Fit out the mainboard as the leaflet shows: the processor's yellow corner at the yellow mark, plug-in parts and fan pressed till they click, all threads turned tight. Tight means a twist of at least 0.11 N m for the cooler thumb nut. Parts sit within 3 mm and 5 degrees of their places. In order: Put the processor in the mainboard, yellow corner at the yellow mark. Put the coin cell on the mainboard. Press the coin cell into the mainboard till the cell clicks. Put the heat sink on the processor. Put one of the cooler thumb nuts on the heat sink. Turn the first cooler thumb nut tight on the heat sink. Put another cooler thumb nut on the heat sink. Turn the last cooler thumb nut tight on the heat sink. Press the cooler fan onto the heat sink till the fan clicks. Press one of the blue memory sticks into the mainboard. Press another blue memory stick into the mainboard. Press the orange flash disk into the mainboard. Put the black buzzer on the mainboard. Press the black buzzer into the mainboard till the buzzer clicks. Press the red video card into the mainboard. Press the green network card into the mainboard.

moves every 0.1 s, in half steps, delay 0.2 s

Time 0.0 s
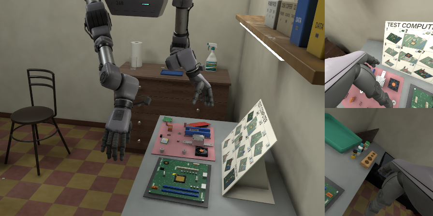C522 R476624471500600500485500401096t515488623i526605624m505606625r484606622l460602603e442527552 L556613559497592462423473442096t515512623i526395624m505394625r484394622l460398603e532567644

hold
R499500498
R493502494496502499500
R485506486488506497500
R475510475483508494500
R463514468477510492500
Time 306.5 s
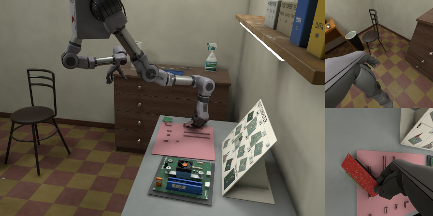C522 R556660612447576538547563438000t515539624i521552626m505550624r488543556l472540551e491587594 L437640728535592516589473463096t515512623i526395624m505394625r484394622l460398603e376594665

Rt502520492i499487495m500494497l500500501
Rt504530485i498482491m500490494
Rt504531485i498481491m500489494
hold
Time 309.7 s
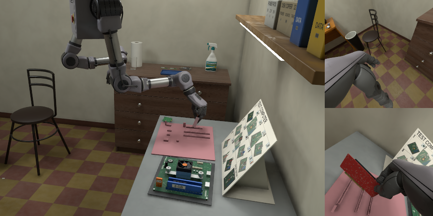C522 R559648595497600499598503480000t515540623i521551626m505550624r488543556l472540551e455601579 L437640728535592516589473463096t515512623i526395624m505394625r484394622l460398603e376594665

R502496441505434479500
R501498455504450484500
R501498471504470491500
R501498488503486495500
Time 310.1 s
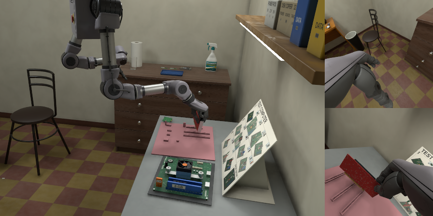C522 R560648583512599503595488528000t514540623i521551626m505550624r488543556l472540551e452598554 L437640728535592516589473463096t515512623i526395624m505394625r484394622l460398603e376594665

R501500496502494499500
R500500500
hold
B500499499
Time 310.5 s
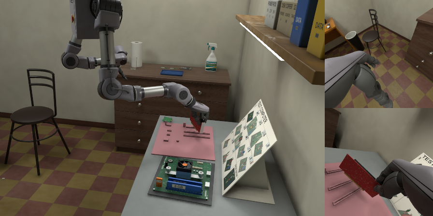C522 R560648581514599506591484537000t514540623i521551626m505550624r488543556l472540551e453597549 L437640728535592516589473463096t515512623i526395624m505394625r484394622l460398603e376594665

B498491495
B494477489
B489462482
B487452477
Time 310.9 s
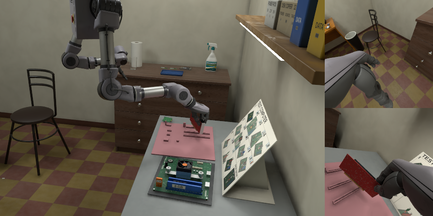C522 R560648576514599506592484536000t514540623i521551626m505550624r488543556l472540551e452597545 L439640725535592516588473461096t515512623i526395624m505394625r484394622l460398603e377594662

B487450476
Rt504530485i498479490m500491495 B489458480
B492471486
hold
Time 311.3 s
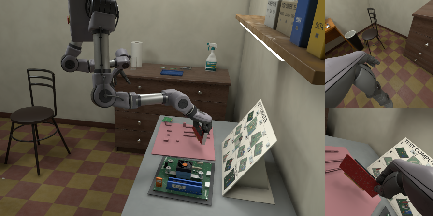C522 R558647545515599505594484530000t514540623i521551626m505550624r488543556l472540551e449597523 L447640702536592513586473456096t515512623i526395624m505394625r484394622l460398603e381594645

hold
hold
hold
hold
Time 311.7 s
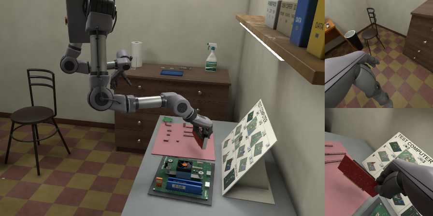C522 R558648542515599505594484529000t514540623i521551626m505551624r488543556l472540551e448597519 L448640700536592513585473455096t515512623i526395624m505394625r484394622l460398603e382594642

hold
hold
hold
R500498498500498500500
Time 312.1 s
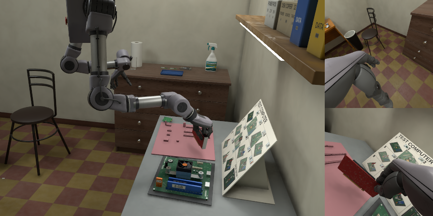C522 R558647542515599505594484529000t514540623i521551626m505551624r488543556l472540551e448597519 L448640700536592513585473455096t515512623i526395624m505394625r484394622l460398603e382594642

R501498488500486500500
R501498473500472498500
R500498451499450496500
R499498438499434496500
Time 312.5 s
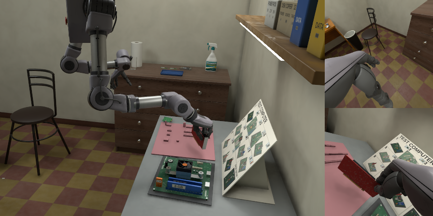C522 R558647539515599506591484538000t514540623i521551626m505551624r488543556l472540551e449594514 L448640700536592513585473455096t515512623i526395624m505394625r484394622l460398603e382594642

R499496430497424495500
R502496428499422496500
R502494426499420496500
R502492426500420494500
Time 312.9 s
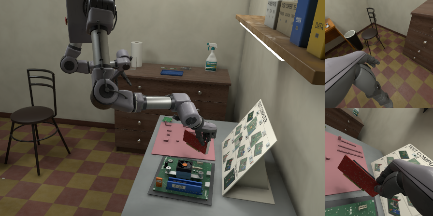C522 R557648526513598511561483577000t514540623i521551626m505551624r488543556l472540551e461581494 L448640699536592513585473455096t515512623i526395624m505394625r484394622l460398603e382594642

R503498431500424494500
R502506443501434496500
R500516467500456498500
R497526487
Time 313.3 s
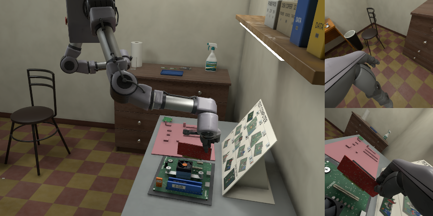C522 R558647512511598517514482597000t514540623i521551626m505551624r488543556l472540551e479575495 L448640699536592513585473455096t515512623i526395624m505394625r484394622l460398603e382594642

R496522499500494502500
hold
R500500498500500502500
R500500498
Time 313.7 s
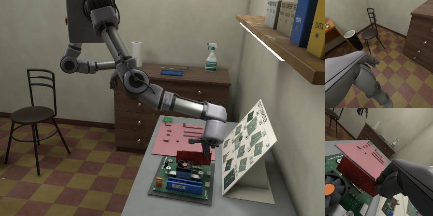C522 R557651510510598518505481598000t514540623i521550626m505551624r488543556l472540551e485575500 L448640700536592513585473455096t515512623i526395624m505394625r484394622l460398603e382594642

Rm500491496
hold
R500500500
R500502500500502500500
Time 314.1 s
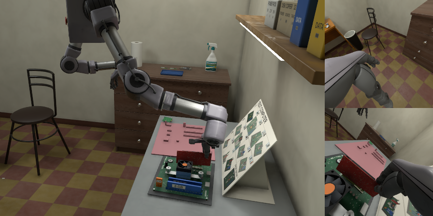C522 R557651510509598518505482598000t514540623i521550626m505551624r488543556l472540551e486575500 L448640699536592513585473455096t515512623i526395624m505394625r484394622l460398603e382594642

R500504500500506500500
R500506500502510500500
R500506500502510500500
R500506500502510500500
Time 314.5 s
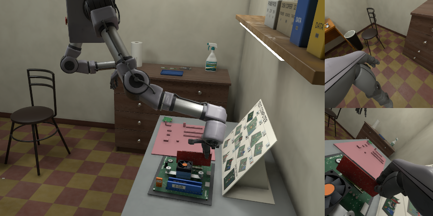C522 R557652510510598518509481598000t514540623i521550626m505551624r488543556l472540551e484575499 L448640699536592513585473455096t515512623i526395624m505394625r484394622l460398603e382594642

R500506502502510500500
R500506500502510499500
R500506500
R500504500500504500500
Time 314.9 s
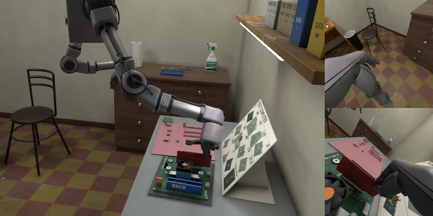C522 R557654511511598518516480597000t514540623i521550626m505551624r488543556l472540551e482576498 L448640699536592513585473455096t515512623i526395624m505394625r484394622l460398603e382594642

hold
hold
hold
hold
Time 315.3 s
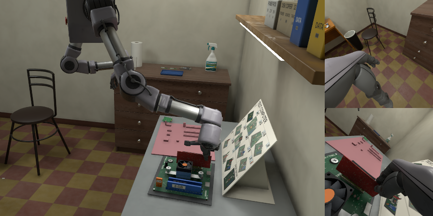C522 R557654511512598518517480596000t514540623i521550626m505551624r488543556l472540551e482576498 L448640699536592513585473455096t515512623i526395624m505394625r484394622l460398603e382594642

hold
hold
R502498500
hold
R500498502
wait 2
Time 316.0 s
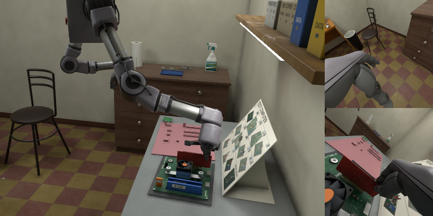C522 R557654511512598518517480596000t514540623i521550626m505551624r488543556l472540551e482576498 L448640699536592513585473455096t515512623i526395624m505394625r484394622l460398603e382594642

R502502499502502500500
R502504500
R500506500
R500506500t506530485
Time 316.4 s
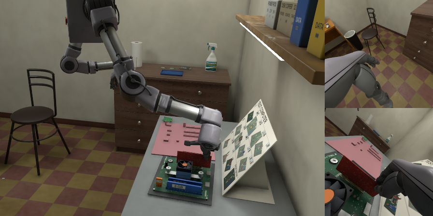C522 R558654511512597519518479596000t514540623i521550626m505551624r488543556l472540551e482576499 L448640699536592513585473455096t515512623i526395624m505394625r484394622l460398603e382594642

R500504500
R500504500
hold
hold
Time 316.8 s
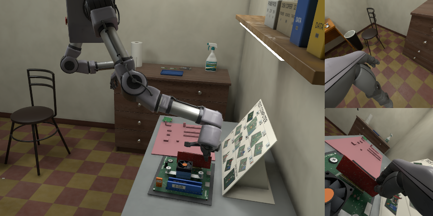C522 R558655511512597519518479596000t514540623i521550626m505551624r488543556l472540551e483577499 L448640699536592513585473455096t515512623i526395624m505394625r484394622l460398603e382594642

hold
R498500500500498498500
hold
R498500500499500498500
R498500500499500498500
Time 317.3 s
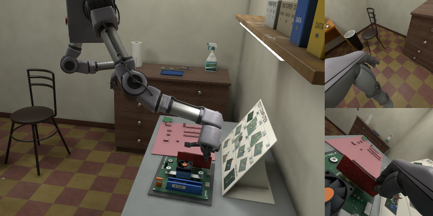C522 R558655511513597519517479596000t514540623i521550626m505551624r488543556l472540551e483576499 L448640699536592513585473455096t515512623i526395624m505394625r484394622l460398603e382594642

hold
R500500500
hold
hold
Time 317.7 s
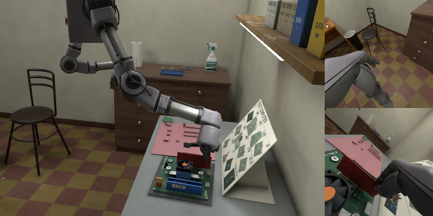C522 R558656511514597518517479596000t515540623i521550626m505551624r488543556l472540551e482577499 L448640699536592513585473455096t515512623i526395624m505394625r484394622l460398603e382594642

Rt504522490i499485493m500494497
Rt501507498i500496498m500498499
Rt500499500i500501500m500501500
R500502500
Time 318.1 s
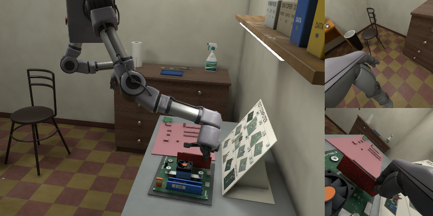C522 R558656511514597518517479596000t515540624i521551626m505551624r488543556l472540551e482577499 L448640699536592513585473455096t515512623i526395624m505394625r484394622l460398603e382594642

Rm500501500
Rt500500499i500501500m500501500
R500500500t500497500i500503500m500503500
Rt500493500i501509499m500508500r500499503l500499503
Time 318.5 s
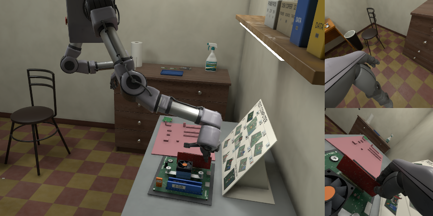C522 R558656511514597519517479596000t514538624i521553626m505553624r488543556l472540551e482577499 L448640699536592513585473455096t515512623i526395624m505394625r484394622l460398603e382594642

Rt501493501i501510499m500510501r500498506l501498505
Rt501496501i501507500m500506501r500497507l501498506
Rt501500500i500502500r500498506l500499505
Rt500501500r500499504l500500504
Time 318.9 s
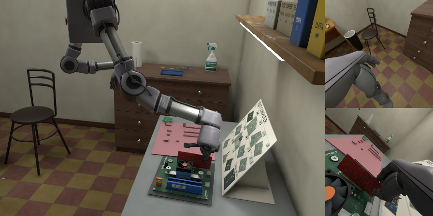C522 R558656511514597519517479596016t515531624i522562625m505562625r489541561l473538555e482577499 L448640699536592513585473455096t515512623i526395624m505394625r484394622l460398603e382594642

hold
Rl500500501
hold
Rr500500501
